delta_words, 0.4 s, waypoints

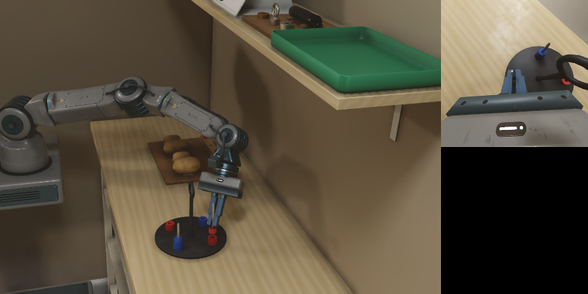R 9 801 1245, -20 82 -53, -94 0 35, 5. Camera 875, 2 43 90, 100 -4 0

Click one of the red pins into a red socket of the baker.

R right 1 down 23 close 4
